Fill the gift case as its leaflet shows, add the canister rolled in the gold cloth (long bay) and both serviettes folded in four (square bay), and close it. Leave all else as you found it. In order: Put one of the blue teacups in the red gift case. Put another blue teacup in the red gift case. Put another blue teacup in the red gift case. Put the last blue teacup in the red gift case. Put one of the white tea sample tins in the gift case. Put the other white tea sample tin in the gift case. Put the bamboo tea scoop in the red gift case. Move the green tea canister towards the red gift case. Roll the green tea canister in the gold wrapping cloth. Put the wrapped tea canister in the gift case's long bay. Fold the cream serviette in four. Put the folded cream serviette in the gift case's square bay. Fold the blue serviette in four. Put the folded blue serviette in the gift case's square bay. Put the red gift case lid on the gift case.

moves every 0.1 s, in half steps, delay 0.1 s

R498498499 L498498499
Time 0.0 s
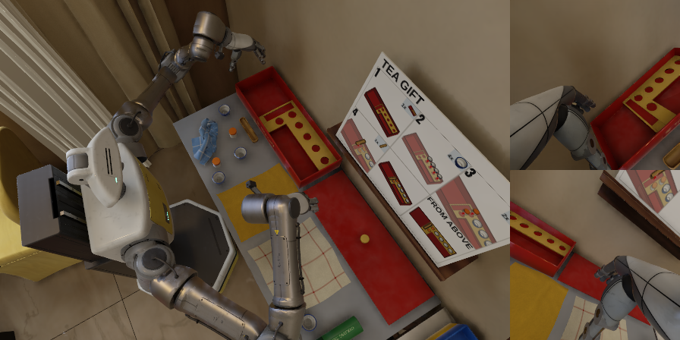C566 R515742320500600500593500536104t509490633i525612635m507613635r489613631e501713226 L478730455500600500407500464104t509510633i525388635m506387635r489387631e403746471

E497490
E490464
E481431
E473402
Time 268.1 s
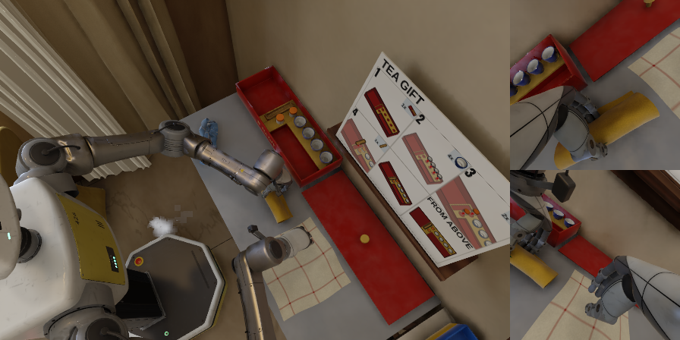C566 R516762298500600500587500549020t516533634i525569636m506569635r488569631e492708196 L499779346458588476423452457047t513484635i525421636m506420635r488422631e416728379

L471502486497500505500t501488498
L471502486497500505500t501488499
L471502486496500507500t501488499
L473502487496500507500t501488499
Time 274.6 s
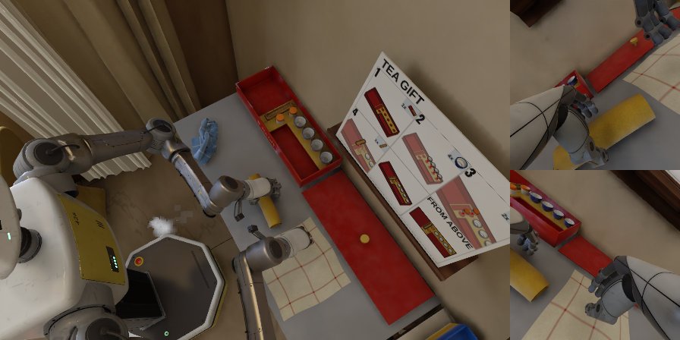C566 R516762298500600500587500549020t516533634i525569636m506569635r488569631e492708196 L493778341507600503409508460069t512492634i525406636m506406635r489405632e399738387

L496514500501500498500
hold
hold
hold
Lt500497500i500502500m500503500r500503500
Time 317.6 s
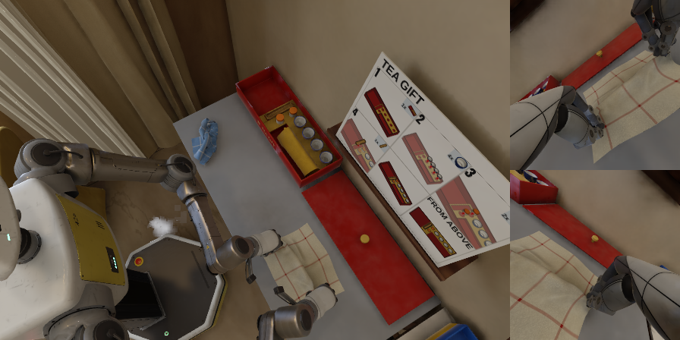C566 R534776258500600500587500549000t517543635i523553635m506554635r488552632e478698167 L497782296500600500413500451000t517457633i526447635m507446635r489445632e419740352

Rt503523491 Lt501495499i500500499m500504500r500504500
Rt503523491 Lt502488497i499505498m500506499
Rt503523491 L497498501t504480494i497509496m499508498
Rt503523491 Lt505477491i497510495m499507496
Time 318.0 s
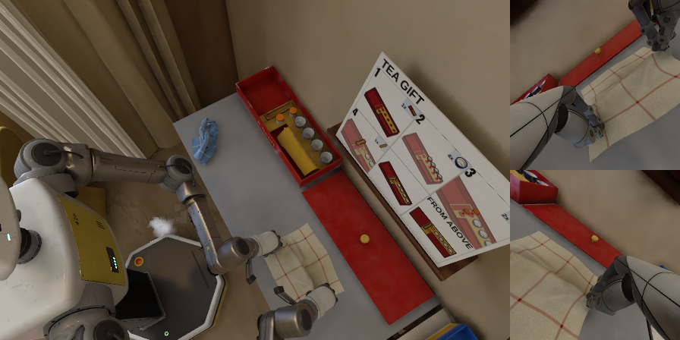C566 R534776258500600500587500549000t517543635i523553635m506554635r488552632e478698167 L497784295500600500413500451000t517457634i525448635m507448635r489448632e418741352

Rt503523491 Lt505477491
Rt503523491 L496498500t501495499i500498500m500497500r500496500
Rt503523490 L492498498t500498499i500496500
Rt503523490 L487500495t500500499i500495501m500497500
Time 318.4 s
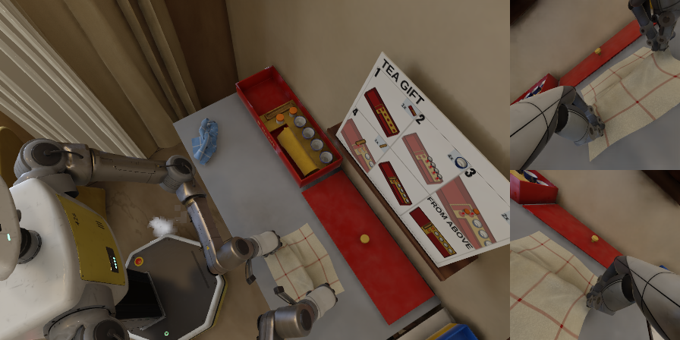C566 R534776258500600500587500549000t517543635i523553635m506554635r488552632e478698167 L496784295500600500413500451000t517456634i526448635m506447635r489447632e418741352

Rt503523491 L483500493t500499499i500497500
Rt503523491 L484498491t501496499i500498500m500500499
Rt503523491 L484500491i500498500m500501500
Rt503523491 L482502492i501498500
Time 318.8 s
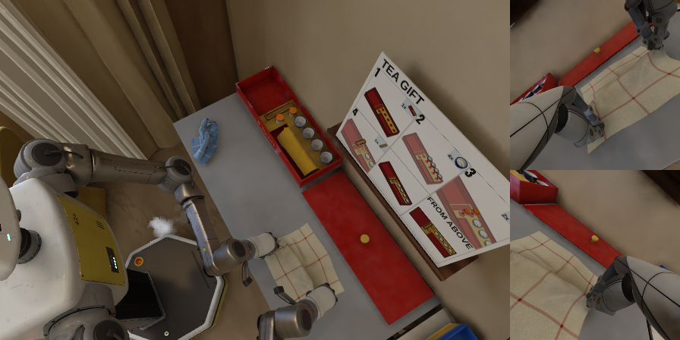C566 R534776258500600500587500549000t517543635i523553635m506554635r488552632e478698167 L494784294500600500413500451000t517457634i525447635m506446634r489445632e417742351

Rt503523491 L482502492t501494498i500502499m500505500r500504500
Rt503523491 L482502492t503486495i499507497m500507498
Rt503523490 L482502492t504479492i497512495m499508497
Rt503523490 L482502492t505477491
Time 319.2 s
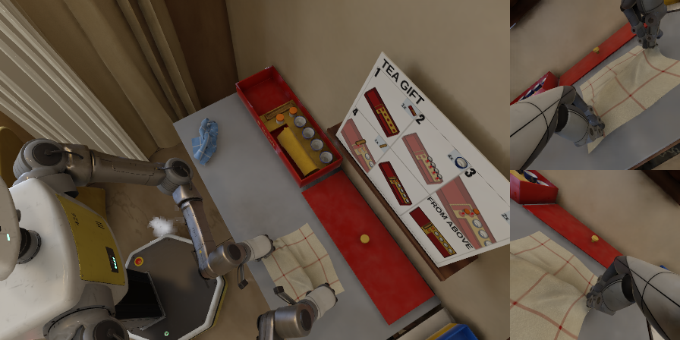C566 R534776258500600500587500549000t517543635i523553635m506554635r488552632e478698167 L490785292500600500413500451000t518455634i526448635m507449635r489449632e415744350

Rt503523490 L482502492
Rt503523491 L482502492m500506497
Rt503523491 L482502492i494510496
Rt503523491 L485502494t502479492
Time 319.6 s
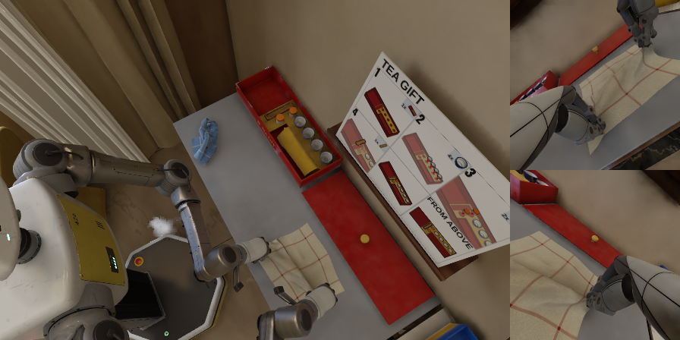C566 R534776258500600500587500549000t517543635i523553635m506554635r488552632e478698167 L487785290500600500413500451000t518453634i528449635m506450635r489449632e414745350

Rt503523491 L489502496t502479492i494512495
Rt503523491 L492502498t502479492
Rt503523491 Lt502479491
Rt503523491 Lt502479491
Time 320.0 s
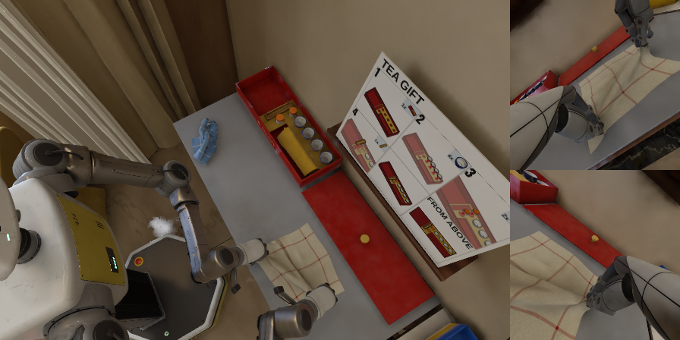C566 R534776258500600500587500549000t517543635i523553635m506554635r488552632e478698167 L485785289500600500413500451000t518452634i524445636m507450635r489449632e413746349

Rt503523490 Lt502479491
Rt503523490 L497498501t502479491
Rt503523491 L499494502t501485493i499511496m500501498r500496500
Rt503523491 L501486503t499501498i501496500m500491501r500489500
Rt503523491 L503474504499502497500t497518500i501485500m501481500r500476502
Rt503523491 L506464506t497520501i500482501m501479501r500484500
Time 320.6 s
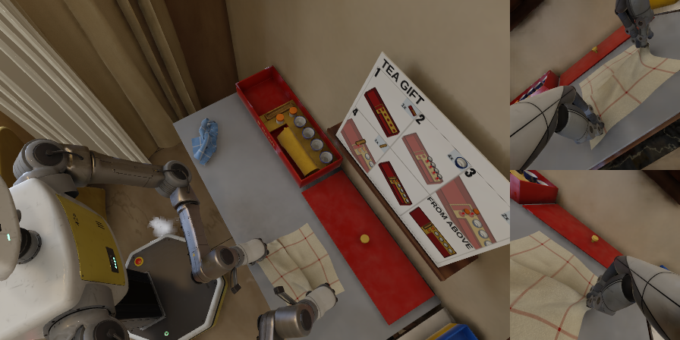C566 R534776258500600500587500549000t517543635i523553635m506554635r488552632e478698167 L486783289500600500413500451000t518453634i525445636m507447635r489445632e414746349

Rt503523491 L515466511500500500500i500484499m500484500r500492499
Rt503523491 L526476515r500496498
Rt503523490 L533486519499500502500i500497499
Rt503523490 L535492520e519478506
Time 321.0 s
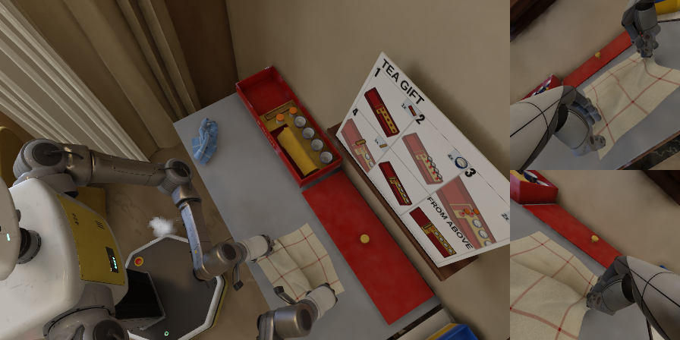C566 R534776258500600500587500549000t517543635i523553635m506554635r488552632e478698167 L489777291500600500413500451030t515472634i525426636m507426635r489428631e416743350

Rt503523491 L535494520
Rt503523491 L537494521
Rt503523491 L537492521
Rt503523491 L535494520500500500500
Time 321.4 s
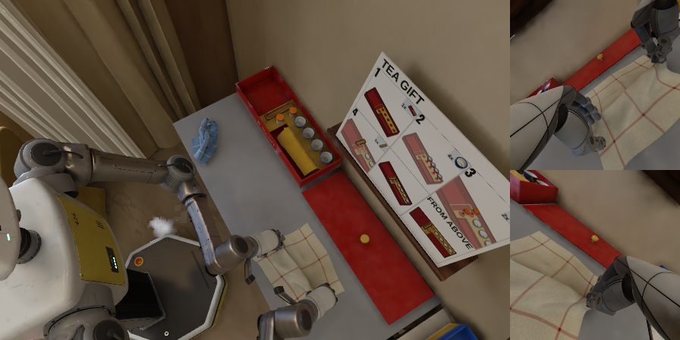C566 R534776258500600500587500549000t517543635i523553635m506554635r488552632e478698167 L498776295499600500413499451031t515473635i525426636m507425635r489425631e420739351

Rt503523491 L530494517
Rt503523490 L522494514
Rt503523490 L511496509498500499500
Rt503523491
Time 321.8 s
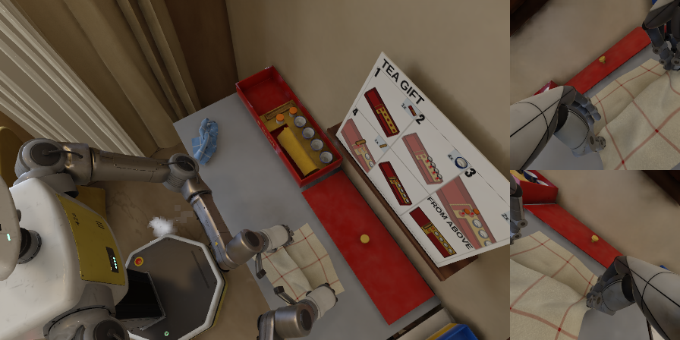C566 R534776258500600500587500549000t517543635i523553635m506554635r488552632e478698167 L505775298499600500413499451031t515473635i525426636m507425635r489425631e422736351

Rt503523491
Rt503523491 L497498501
Rt503523491 Lm500501500
Rt503523491 L499500502t500501500i500499500m500499500r500499500
Rt503523491 L503504504
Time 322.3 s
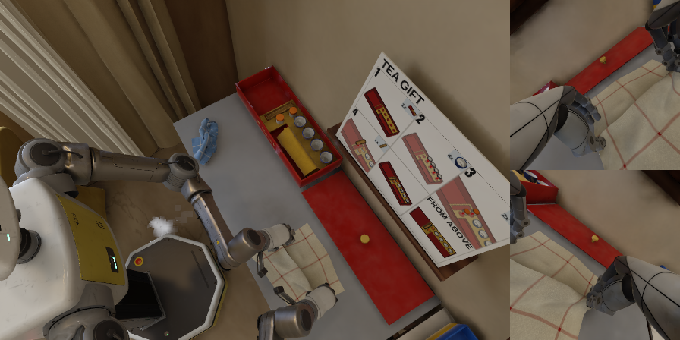C566 R534776258500600500587500549000t517543635i523553635m506554635r488552632e478698167 L505775299499600499413499451031t515473635i525426636m507425635r489425631e422736351

Rt503523490 L508508507
Rt503523490 L510510506
Rt503523491 L509514505502500501500
Rt503523491 L507518504
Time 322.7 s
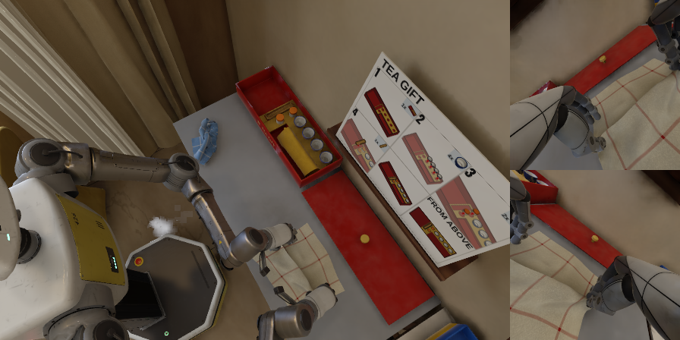C566 R534776258500600500587500549000t517543635i523553635m506554635r488552632e478698167 L507777300499600499413498451033t515474634i525425636m507424635r489424631e423736351

Rt503523491 L503520504e503498499
Rt503523491 L498520503
Rt503523491 L498516503
Rt503523490 L499512502
